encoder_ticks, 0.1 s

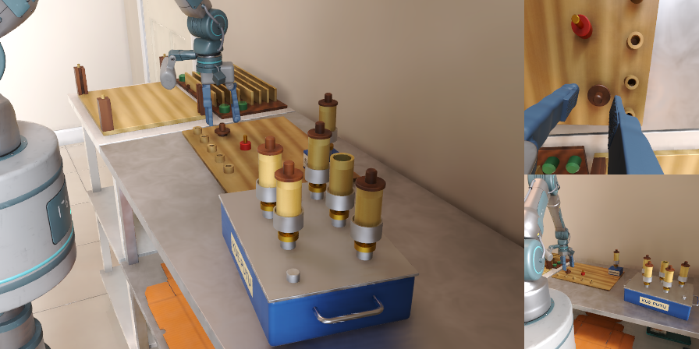R joints -42 48 94 0 37 -48, 472 398 54, 0 0 -100, -100 0 0, 52. Torso joints 209. Base. Camera 456 -1042 572, 9 90 -43, 99 -10 -1
1570,2596,3117,2048,2473,1504,52,209,0,0,2048

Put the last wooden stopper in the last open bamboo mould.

1570,2625,3112,2048,2448,1504,52,209,0,0,2048
